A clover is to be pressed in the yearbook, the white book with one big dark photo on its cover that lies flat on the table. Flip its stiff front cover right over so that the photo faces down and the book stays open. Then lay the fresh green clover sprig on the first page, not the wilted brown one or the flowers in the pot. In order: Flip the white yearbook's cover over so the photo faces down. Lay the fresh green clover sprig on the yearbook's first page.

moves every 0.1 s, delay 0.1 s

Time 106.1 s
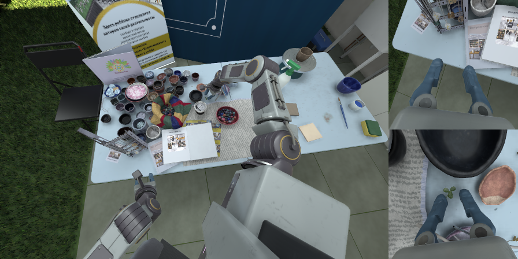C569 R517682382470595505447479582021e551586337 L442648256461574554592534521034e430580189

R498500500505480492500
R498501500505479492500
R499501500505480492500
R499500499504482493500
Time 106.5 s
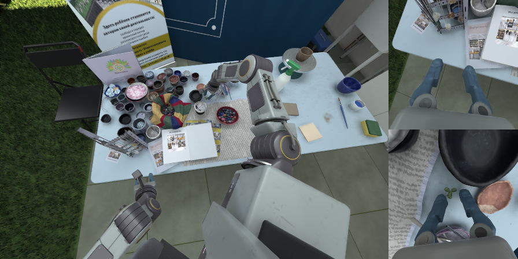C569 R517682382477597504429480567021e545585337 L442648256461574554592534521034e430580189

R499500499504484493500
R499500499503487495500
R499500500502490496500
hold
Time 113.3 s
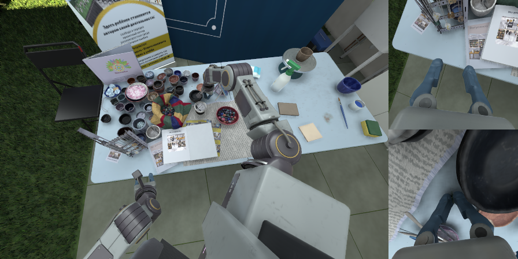C569 R517684381501600499412502547001e532589335 L442648256461574554592534521034e430580189

R503475498499502502500
R501464495498504504500
R499455491497506506500
R496446487497508508500
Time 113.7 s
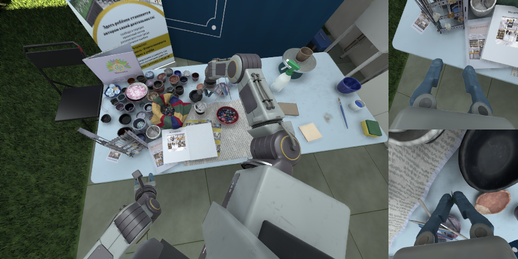C569 R517675380498600498413499550001e535581336 L442648256461574554592534521034e430580188

R493443481496510509500
R486446471495511510500
R480455462495511511500
R473470452495511511500
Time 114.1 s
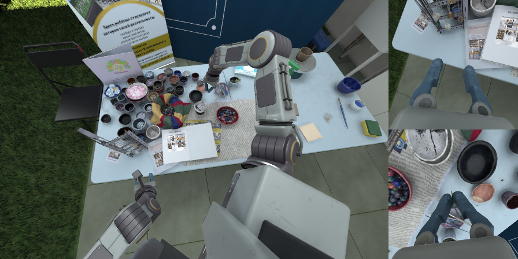C569 R514656373486599495420491560001e546564333 L442648256461574554592534521034e430580188

R468484446495511510500
R465494443495510510500
R465498442495510510500
R465499442496509510500
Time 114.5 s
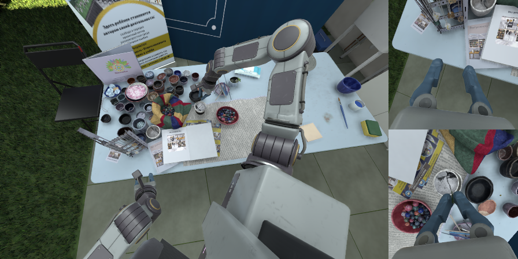C569 R504650355473596493430485570001e555558330 L442648256461574554592534521034e430580188

R465500442496509510500
R464499442496509510500
R464500442495510510500
R465502442496510510500
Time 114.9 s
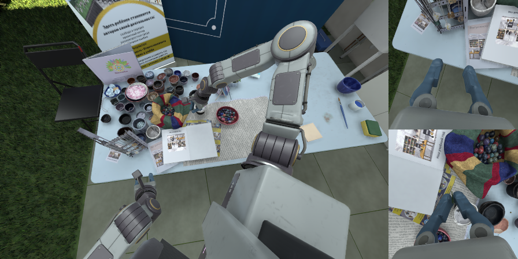C569 R491650335462592493440481578001e557559330 L442648256461574554592534521034e430580189

R465506443496510510500
R466513447496509509500
R468520452496508509500
R471529458496506508500
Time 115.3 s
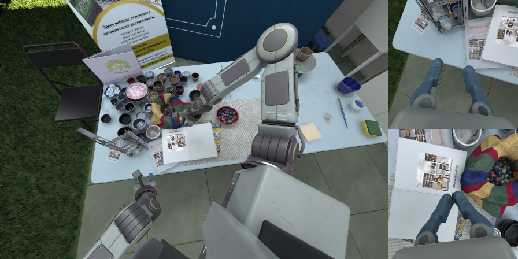C569 R480653316451587495451478585001e549561332 L442648256460574554592534521034e430580189

R473534463497506507500
R475539468497505506500
R477540471498505505500
R483537478498504504500
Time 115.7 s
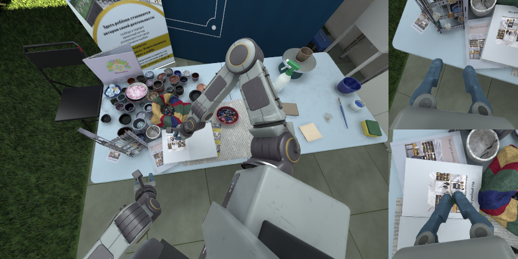C569 R470665304445583496459477588001e531569332 L442648256460574554592534521034e430579189

R489531485
R495524492499501502500
R498519497
R500514499
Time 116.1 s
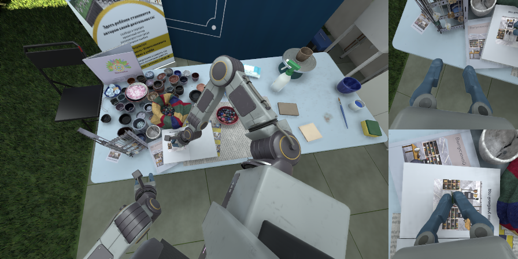C569 R467675299442582496462477590001e521580331 L442648256460574554592534521034e430579189

R500509500
R500505500
hold
hold
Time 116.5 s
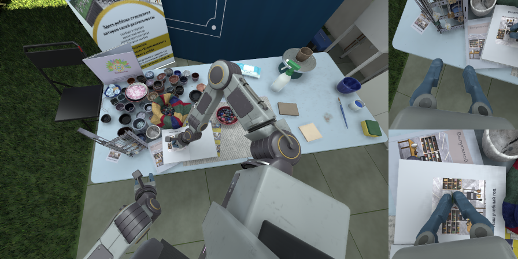C569 R466678299442581496462477590001e520583330 L442648256461574554592534521034e430580189

hold
R501501500500500500503
R501502500
hold
hold
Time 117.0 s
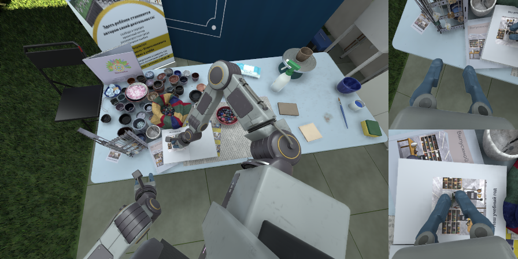C569 R467679299442581496462477590008e520583330 L442648256461574554592534521034e430580188

hold
hold
R500500498
R501500497
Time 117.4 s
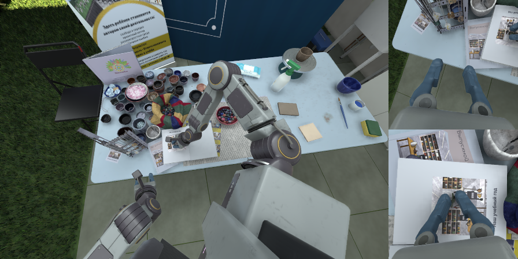C569 R467679299442581496462477590008e520584330 L442648256461574554592534521034e430580188

R502500495
R503500493
R503500492
R504500490
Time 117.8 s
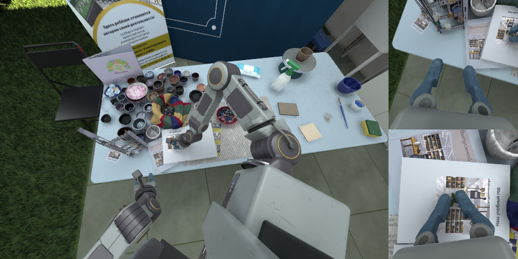C569 R467679297442581496462477590008e519584330 L442648256461574554592534521034e430580189

R504499490
R505499489
R504499489
R504499490
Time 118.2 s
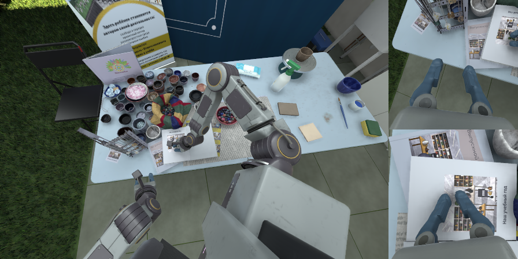C569 R469679294442581496462477590008e518584330 L442648256461574554592534521034e430580189

R503495492
R503489494500500500540
R503480496499501500540
R503473499499501500540
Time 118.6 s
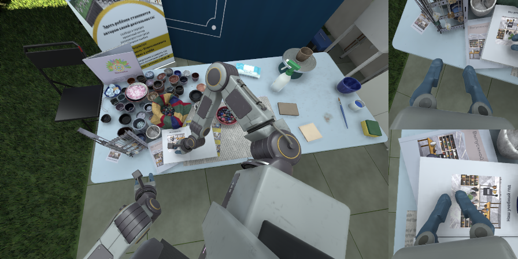C569 R470676291442581496462477590008e518584329 L442648256461574554592534521034e430580189

R505468505497502500540
R507464513494503499535
R509463518492504499500
R509463520492504499500
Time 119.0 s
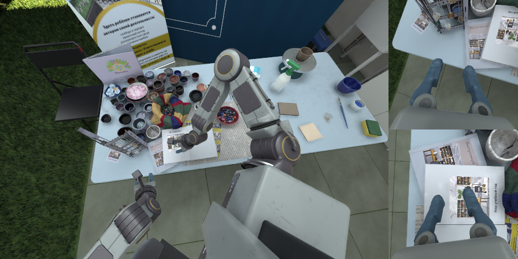C569 R472665293442581494465482592036e524575331 L442648256461574554592534521034e430580188

R509466519493504499500
R507469516493503499500
R506476513495503499500
R504482510496502499500
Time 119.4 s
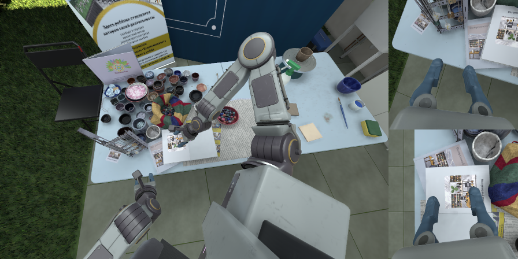C569 R475653299442581489469490594050e539567333 L442648256461574554592534521034e430580188

R502490506
hold
hold
hold
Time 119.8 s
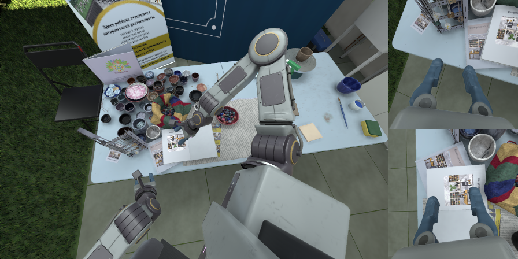C569 R476650301443581488470493595050e545564333 L442648256461574554592534521034e430580188

hold
hold
hold
hold
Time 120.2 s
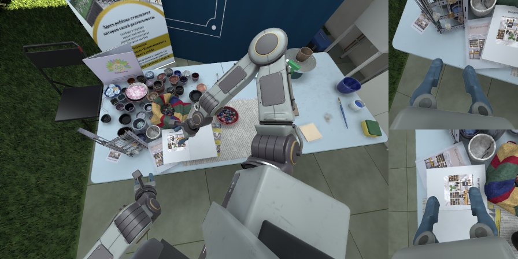C569 R476650301443581488470493595050e545564333 L442648256461574554592534521034e430580188

hold
hold
hold
hold
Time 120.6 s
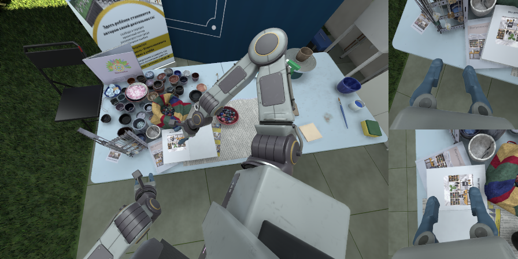C569 R476650301443581488470493595050e545564333 L442648256461574554592534521034e430580189

done
